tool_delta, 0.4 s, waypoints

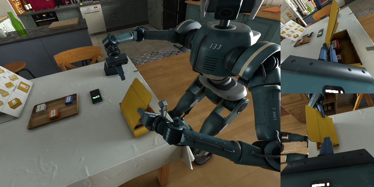R -129 403 597, 28 69 -66, -92 -1 -40, 0. L -42 491 435, -57 27 78, 72 62 31, 7. Base. Camera 1392, -6 66 75, 100 9 0

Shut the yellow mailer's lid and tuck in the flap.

R557454564500480500500 L496526500512501531498 B500500500
